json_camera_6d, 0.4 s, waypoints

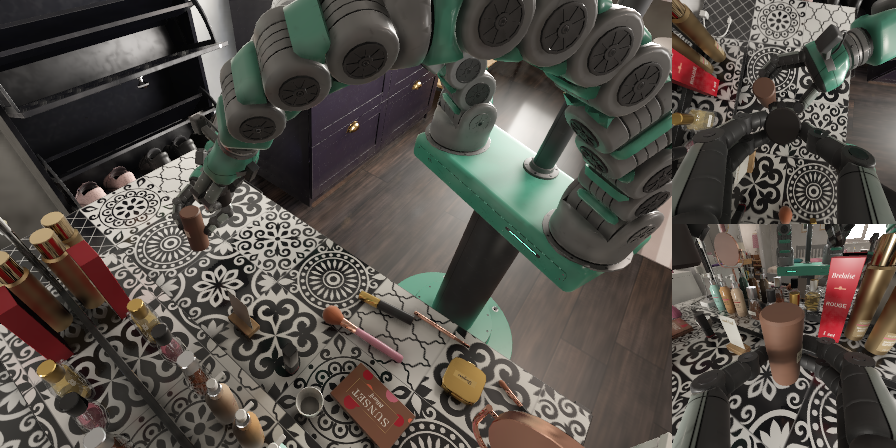R -277 5 741, -15 89 -43, -99 -13 7, 30, tips 0 -24 145, 12 24 147, -12 23 146. L -201 -55 655, -41 41 81, 57 -58 58, 28, tips 0 22 145, 12 -24 147, -12 -22 146. Camera 676, 4 -68 -73
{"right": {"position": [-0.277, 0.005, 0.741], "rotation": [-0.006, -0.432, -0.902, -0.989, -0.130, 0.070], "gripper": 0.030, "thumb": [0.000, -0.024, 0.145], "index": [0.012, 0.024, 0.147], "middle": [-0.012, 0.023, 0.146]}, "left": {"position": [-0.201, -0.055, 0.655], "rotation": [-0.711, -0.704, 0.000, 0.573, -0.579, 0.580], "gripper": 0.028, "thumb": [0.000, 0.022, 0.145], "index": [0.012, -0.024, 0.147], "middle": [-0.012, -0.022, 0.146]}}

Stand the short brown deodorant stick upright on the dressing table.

{"right": {"position": [-0.282, 0.022, 0.762], "rotation": [-0.010, -0.424, -0.906, -0.989, -0.129, 0.071], "gripper": 0.015, "thumb": [0.000, -0.002, 0.137], "index": [0.012, 0.007, 0.141], "middle": [-0.012, 0.007, 0.142]}, "left": {"position": [-0.146, -0.001, 0.708], "rotation": [-0.780, -0.622, -0.066, 0.456, -0.637, 0.621], "gripper": 0.013, "thumb": [0.000, 0.002, 0.138], "index": [0.012, -0.005, 0.141], "middle": [-0.012, -0.006, 0.141]}}
